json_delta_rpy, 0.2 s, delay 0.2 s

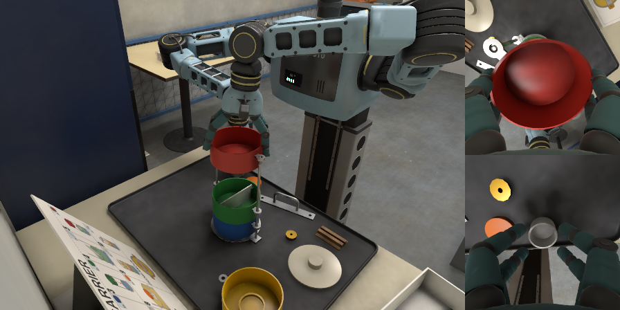R 298 -96 54, 0 0 -100, -8 -100 0, 40, tips 19 -28 131, 19 28 131, -19 29 131, -19 -28 131. L 458 66 253, 11 -5 -99, 71 -70 11, 112, tips 19 66 130, 19 -65 130, -19 -64 131, -19 66 130. Base. Camera 891 513 629, -57 -61 -55, -73 69 0

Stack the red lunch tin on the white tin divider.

{"right": {"grip": 0.37}, "left": {"position": {"x": 0.0, "y": -0.1, "z": -26.0}, "grip": 0.89, "middle": {"middle_x": 0.0, "middle_y": 0.9, "middle_z": -0.1}}}
